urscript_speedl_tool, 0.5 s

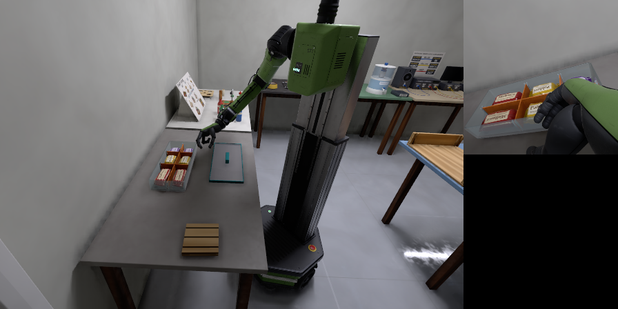R -110 579 1012, -6 60 -80, -98 13 17, 34, tips 15 22 124, 23 71 125, 7 71 125, -10 40 66. Base. Camera 1433, 2 53 85, 100 -5 0

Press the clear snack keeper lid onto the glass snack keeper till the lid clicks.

speedl(in_tool([0.000, -0.001, 0.001, 0.00, 0.00, 0.00]), a=5)
rq_move(164)
set_thumb([0.000, 0.000, 0.000])
set_index([0.000, 0.000, 0.000])
set_middle([0.000, 0.000, 0.000])
set_ring([0.000, 0.000, 0.000])
set_base([-0.002, 0.000, -0.039])
